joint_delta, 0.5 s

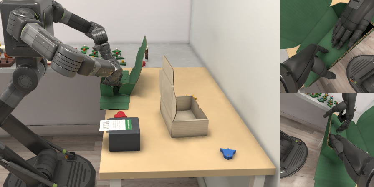R joints 73 49 -102 106 102 -38 -33, 349 -108 791, -21 5 -98, 20 98 1, 29, tips 55 104 75, 26 141 101, 5 155 100, -18 147 96, -40 123 85. L joints 57 29 -77 119 43 -94 70, 348 49 833, -31 7 -95, -93 19 32, 89, tips 15 7 124, 23 -95 127, 7 -99 125, -10 -41 66, -21 -39 59. Torso joints 296. Base. Camera 429 -1575 1455, 5 91 -40, 100 -5 1

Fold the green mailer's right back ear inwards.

R503498496501496491507498t502499500i500502497m499496505r500496504l500499501 L499499502496516499495499t500499500i500495498m500503503r500500500l500500500 B500500500
